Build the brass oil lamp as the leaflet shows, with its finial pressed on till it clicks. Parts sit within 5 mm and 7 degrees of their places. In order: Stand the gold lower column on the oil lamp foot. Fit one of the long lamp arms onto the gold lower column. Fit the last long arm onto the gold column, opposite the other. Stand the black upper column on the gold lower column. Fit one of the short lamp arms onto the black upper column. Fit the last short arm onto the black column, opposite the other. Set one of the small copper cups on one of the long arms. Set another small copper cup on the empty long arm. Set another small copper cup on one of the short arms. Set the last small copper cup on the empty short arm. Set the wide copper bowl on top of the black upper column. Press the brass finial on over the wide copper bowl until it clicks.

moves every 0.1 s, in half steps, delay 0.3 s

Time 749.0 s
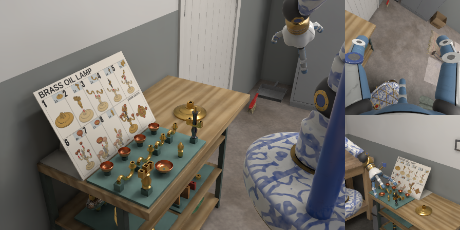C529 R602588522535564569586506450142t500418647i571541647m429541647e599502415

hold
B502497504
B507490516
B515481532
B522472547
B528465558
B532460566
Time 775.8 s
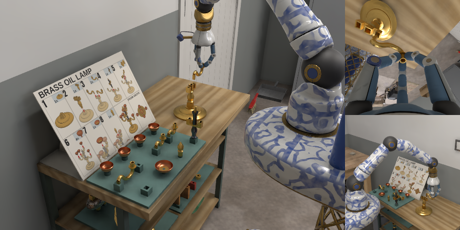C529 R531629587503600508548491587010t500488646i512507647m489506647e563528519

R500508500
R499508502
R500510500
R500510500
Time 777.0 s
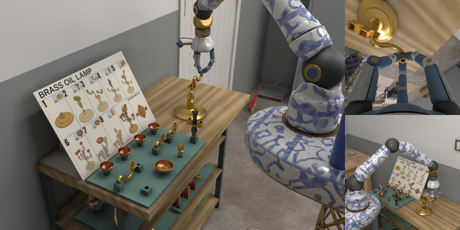C529 R531636587504600507547492588010t500488645i512507647m489507647e561531521

R500506500
R500506500
hold
hold
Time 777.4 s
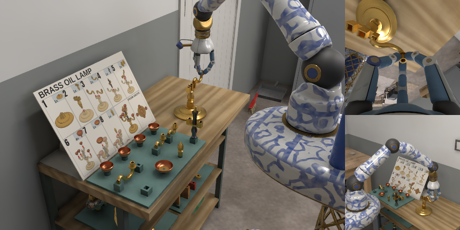C529 R531637587504600507547492588010t500488645i512507647m489507647e561532522

hold
Rt500506497i486494492m514495492
R500500500500502500500t500501500i499500500m501500500
Rt500499500i501500500m499500500
Rt500498500i502500500m498500500
Rt500498499i502500499m498500499
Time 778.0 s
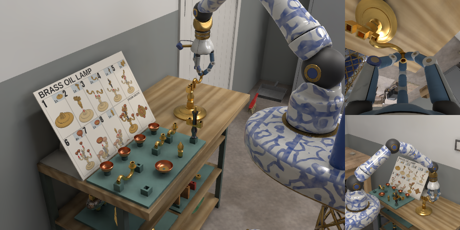C529 R531638587504600507548492588010t500488645i512508647m489507647e561532522

R501496498t500497500i502501500m498501500
R500486497t500492501i507504500m492504500
R498474496i506503500m493504500
R495462486505500504500t500494501
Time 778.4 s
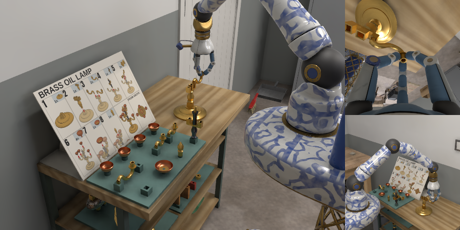C529 R531638587504600507548492587015t500486645i514509647m487508647e561532522

R489454472510500510500
R477462443515498516500
R465478419517498520500
R458494405516500522500
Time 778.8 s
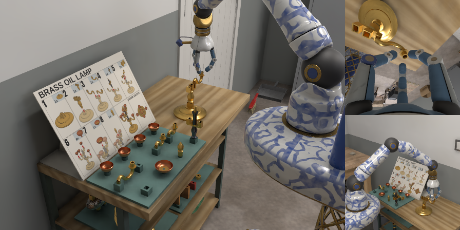C529 R529630584501599511549490587030t500477646i520512647m480512647e563526517

R455504400515500523500
R453510398509498524500
R455514400506498522500
R455516402505498521500
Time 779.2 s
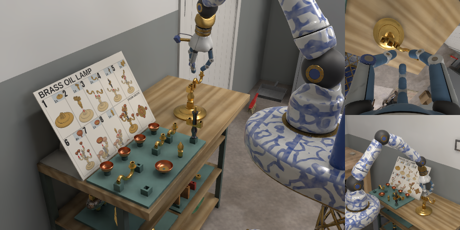C529 R522628568487597522550487586031t500477647i521512647m480512647e567514501

R454516401499496519500
R454516401493496512500
R452516403491498508500
R450516403491498506500
